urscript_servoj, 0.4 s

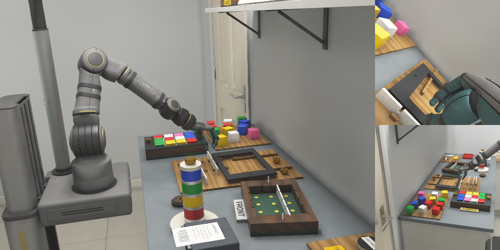R joints 92 -26 111 128 -22 -1 54, 488 139 996, 20 -1 -98, 98 -2 20, 13, tips 13 27 105, 17 53 105, 3 52 105. Torso joints 595. Base. Camera 206 -1229 1493, 14 95 -28, 98 -17 -7
servoj([1.6135, -0.4453, 1.9401, 2.2260, -0.3874, -0.0228, 0.9375])
rq_move(213)
set_thumb([0.013, 0.027, 0.105])
set_index([0.017, 0.053, 0.105])
set_middle([0.003, 0.052, 0.105])
set_torso([0.595])
set_base([0.000, 0.000, 0.0000])

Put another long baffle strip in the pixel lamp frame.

servoj([1.6725, -0.5174, 2.0114, 2.2202, -0.3591, -0.0850, 0.9605])
set_thumb([0.013, 0.026, 0.105])
